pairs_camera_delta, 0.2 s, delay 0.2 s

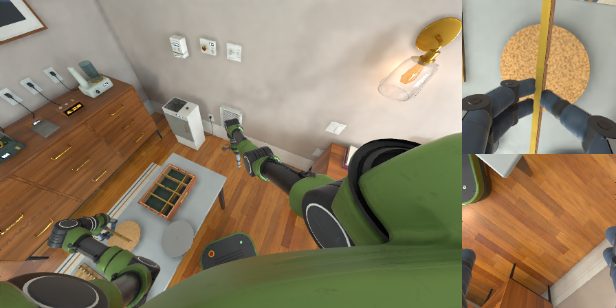R 28 19 1017, 0 54 84, -32 -79 52, 126, tips 0 -75 146, 12 74 147, -12 74 147. L -607 392 778, -10 66 74, 37 -67 65, 0, tips 0 8 144, 12 -9 146, -12 -9 146. Base. Camera 1010, 0 -54 -84

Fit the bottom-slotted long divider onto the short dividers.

R: position x=+0 y=+0 z=+0 rotation rx=+0.0 ry=-0.1 rz=+0.0 | L: position x=+73 y=-84 z=+56 rotation rx=+0.7 ry=+21.8 rz=+32.6 thumb thumb_x=+0 thumb_y=-20 thumb_z=-12 index index_x=+0 index_y=+17 index_z=-8 middle middle_x=+0 middle_y=+17 middle_z=-8 | base forward=+0 left=+0 turn_left=+0.0
